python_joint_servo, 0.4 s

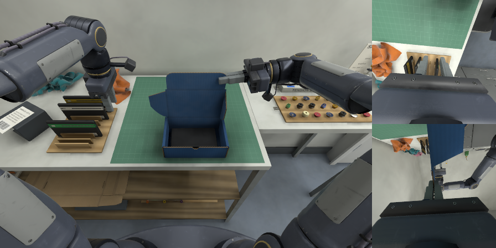R joints 16 27 11 80 55 85 74, 508 -112 1058, 0 99 -17, -100 0 0, 2. L joints -3 20 9 78 -27 86 -76, 485 244 981, 3 6 -100, -100 0 -3, 30. Torso joints 367. Base. Head 0 49. Camera 50 0 1378, 66 0 -75, 0 -100 0
right.servo_j([0.272, 0.470, 0.199, 1.399, 0.961, 1.483, 1.289])
right.gripper.move(0.002)
left.servo_j([-0.055, 0.342, 0.160, 1.362, -0.466, 1.504, -1.324])
left.gripper.move(0.030)
torso.move(0.367)
base.move(0.000, 0.000, 0.000)
head.move(-0.002, 0.854)

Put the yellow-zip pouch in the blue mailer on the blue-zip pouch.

right.servo_j([0.269, 0.469, 0.198, 1.399, 0.955, 1.481, 1.291])
right.gripper.move(0.000)
left.servo_j([0.061, 0.535, 0.111, 1.010, -0.495, 1.591, -1.554])
